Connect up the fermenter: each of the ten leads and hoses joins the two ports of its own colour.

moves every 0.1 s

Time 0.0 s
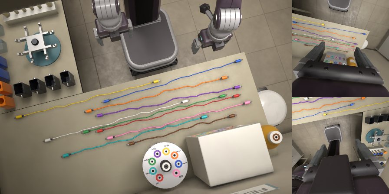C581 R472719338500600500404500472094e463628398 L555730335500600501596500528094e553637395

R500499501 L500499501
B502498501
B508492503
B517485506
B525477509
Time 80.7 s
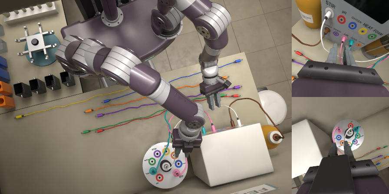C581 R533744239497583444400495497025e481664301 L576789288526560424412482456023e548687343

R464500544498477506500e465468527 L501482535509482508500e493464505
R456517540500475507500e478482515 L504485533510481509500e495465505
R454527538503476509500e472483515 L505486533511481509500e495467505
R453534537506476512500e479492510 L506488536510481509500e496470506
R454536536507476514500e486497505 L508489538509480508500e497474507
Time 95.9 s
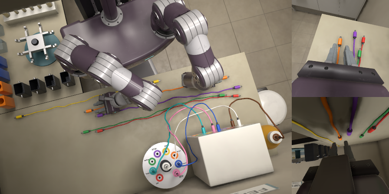C581 R439822286426564481524500403025e499719288 L590821327574564519525500403025e551715308

hold
hold
R490505498 L509504504
R481512497500499500500 L518509507
R479515497 L520512507
R482513497 L517512505499499500500
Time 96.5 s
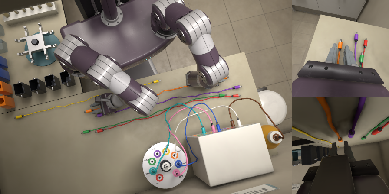C581 R434826285426564481525500403025e496724283 L596825329574564519525501403025e557719311

R486510497 L512510504
R492508499500500499500 L507507503
R495505500 L503504502
R497504500 L501502501
L500502500
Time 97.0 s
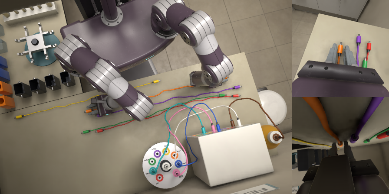C581 R429830284426565481525500403025e492729280 L600829330574565519526500403025e561722313

R499502500 L500502500
hold
L499499501
R499501500500500500475 L499499501500500499475
hold
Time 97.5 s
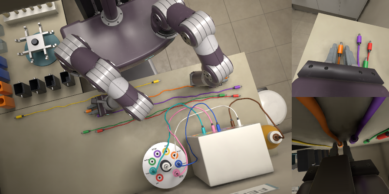C581 R430830284426564481525500403014e492729280 L601830331574564519525500403016e562723314

hold
L499499500
hold
hold
R499491501 L497489500
R502479499500501498500 L496478499500502500500
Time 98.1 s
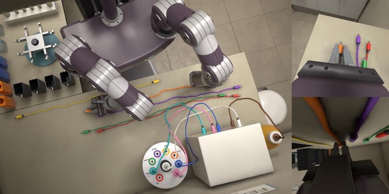C581 R430828284426565481525500403014e492728280 L600827330574564519525500403014e561722313

R511467494497505495500 L493464496500506501500
R521462489494510492500 L490455492498511502500
R531463482491515487500 L485451484496515507500
R538468477489518484500 L481451478494517511500
R543471475489518482500 L477452471493519513500
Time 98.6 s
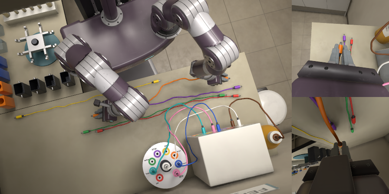C581 R445810275438577487501483401014e488700278 L593804322568573497502494400014e557696318

R545472474489517480500 L474455467492521512500
R547472473489517479500 L473459465493523508500
R547471473490516479500 L473462463494525504500
R548468474490515478500 L474466461494526501500
R547466474490513477500 L475472461494525498500
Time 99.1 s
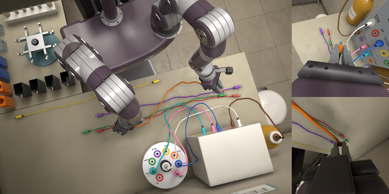C581 R470794261467593484464472411014e478675282 L580785303552577463462482409014e546672329

R548463475490512476500 L475478458494525496500
R548461476490511475500 L475484457494525495500
R548459476491510474500 L475491455493526494500
R548458476491508474500 L474499454493526493500
R549459476490506474500 L473510454494525494500
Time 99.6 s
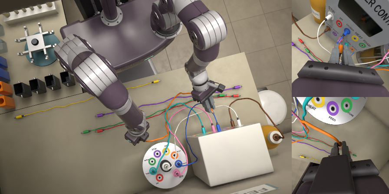C581 R495772248507595471438481424014e467660291 L567780280537567436425481437014e541672327

R550461476490506473500 L473519455495525494500
R546470478492504476500 L477526466497522496500
R541480482493502480500 L481529478499519498500
R539487484493501482500 L483531484500517499500
R538499486494500485500 L485534488500514500500
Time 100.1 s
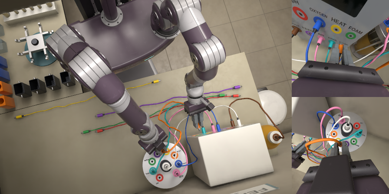C581 R519760238539582457430496429014e463661297 L557795265515563424407483467014e545687316

R537511487496500488500 L487537493500511500500
R530516489498500493500 L491532496
R521514493499500497500 L495523498
R510508497 L497512500500501500500
hold
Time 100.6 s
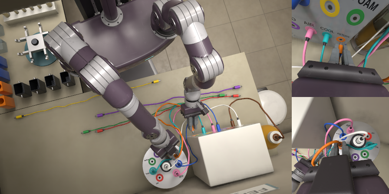C581 R531766234546577455430501429014e467674295 L553807264509563423405483475014e547701310

L499499501
R499500501
hold
hold
hold
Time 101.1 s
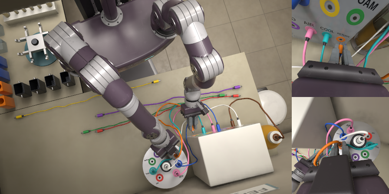C581 R531766234546577455430501429014e467675295 L553807264509563423405483475014e547701310

hold
R498495501
R498491501
R498489501
R499490501
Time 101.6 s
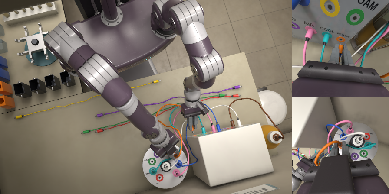C581 R530763234546577455430501429014e467672295 L553807264509563423405483475014e547701310

R499493501
R499497501
hold
hold
hold
R496500505
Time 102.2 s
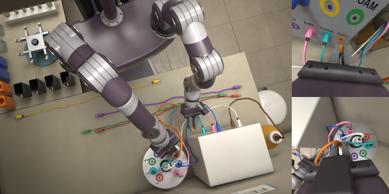C581 R530762234546577455430500429014e466671295 L553807264509563423405483475014e547701310

R492502508
R488504511
R488506512
R491508509
R496509504
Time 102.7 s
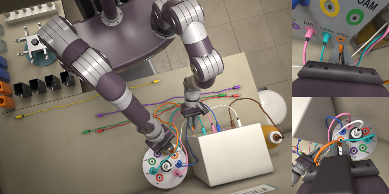C581 R525764238546577455430500429014e462673300 L553807264509563423405483475014e547701310

R503507497
R508504493
R510500491
R509499491
R507498494
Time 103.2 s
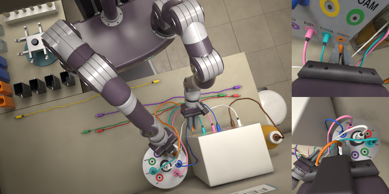C581 R529767235545577455430500429014e466675296 L553807264509563423405483475014e547701310

R504498496
hold
hold
hold
hold
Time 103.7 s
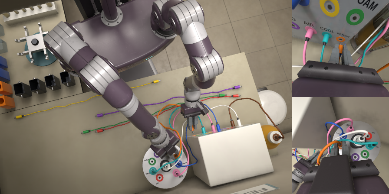C581 R530766234546577455430500429014e467675295 L553807264509563423405483475014e547701310

hold
hold
hold
hold
hold
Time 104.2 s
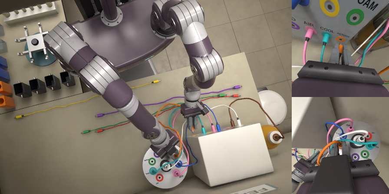C581 R530766234546577455430500429014e467675295 L553807264509563423405483475014e547701310

R500502501499500499500 L502500498500501500500
R500506501 L503500496500502500500
R500507501 L503499495
R500507501 L502499494
R500508501 L501499493
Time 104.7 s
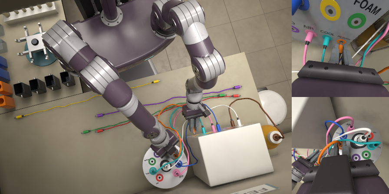C581 R531769234546576454430500429014e466679296 L555807261508563423404483476014e548701310

R499507501 L501499493
R499505501
L501499496
hold
hold
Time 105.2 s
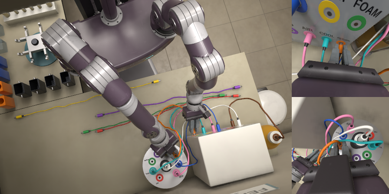C581 R531770233547575454429500429014e466681296 L555807260507564423404483476014e548701310

R499508501502500501500 L502498492
R498512500503500502500 L503498488498500499500
R498518500504500503500 L505497482496500498500
R497522499504500504500 L506497477495499498500
R497526499505500504500 L508496473495499498500
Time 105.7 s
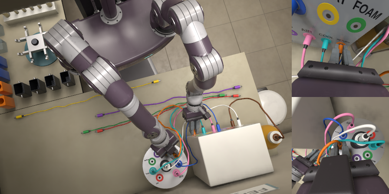C581 R531772234546576454429500429014e468681294 L555807259508563423404483476014e548702309

R496528499506500505500 L509496471494500498500
R496526499
L508496476494499498500
hold
L507496476
R497523499 L507496477495499499500
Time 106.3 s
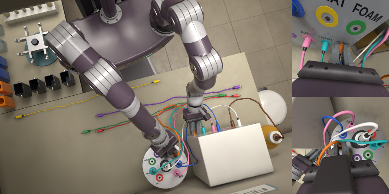C581 R530773234545577455429501429014e469682292 L555807258508563422404483477014e548703308

R498516500502500502500 L505497484497499499500
R499508501500500500500 L503499491499499500500
R500502501500499499500 L501499497500499501500
R500497501499499499500 L499500502501499501500
R501496501 L498500503
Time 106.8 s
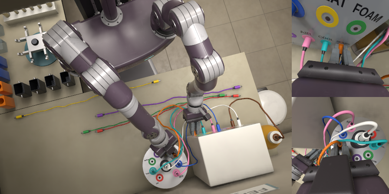C581 R530773234547576455430501429014e466682295 L555807258508563423404483477014e548702309

hold
hold
R500498500499500499510 L499500501501500501510
R499498501500500500506 L499499501501500501506
R494494506500500500500 L500492504
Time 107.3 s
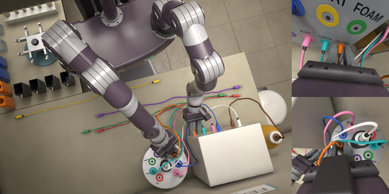C581 R530773234546576455430500429020e466682296 L555807258508563423404482476024e548702309

R489487511 L499486511
R480476517500500500500 L494479520502499501500
R472468521500499502504 L489474526505498503506
R464466518501498506500 L486477526509495506500
R459470513501496509500 L485484522512492508500
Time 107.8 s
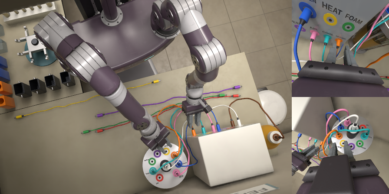C581 R519760242545577455431498428024e458668303 L552797268508569428406480471026e545688315

R451478509499495513500 L485488521515490510500
R441488506494494518500 L483488522517489511500
R435498505490494522500e476492520 L482488523518488511500e489481505
R433505504488494524500e486501513 L480487525517487510500e482471510
R433512504490494524500e483505514 L478487526517486510500e488484507
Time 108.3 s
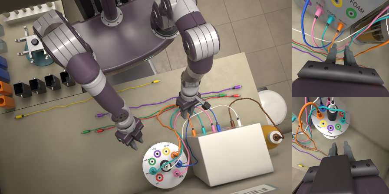C581 R489755244523583449444468424024e447656310 L544791279506587452419476447026e536672320

R435515503494494523500e488502505 L478486526517485510500e481476511
R433519505499495522500 L477487528517484509500
R434520506503496520500 L475485528516482507500
R434523507507498518500 L473487529516481506500
R434523508509499516500 L471487530515481505500e481483505
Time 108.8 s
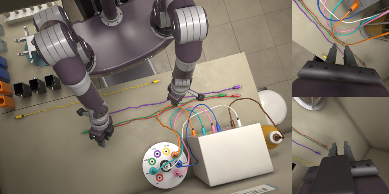C581 R455765246498586449466452419024e442657309 L532783293503598479443485419026e526661327

R435524509510499515500 L469489531514480503500e480487506
R435525511510499514500 L466491532513479501500
R436525512511499514500 L465496532512479498500
R436524512511499514500 L465500531510479496500
R437524512511499515500 L467508527508479493500
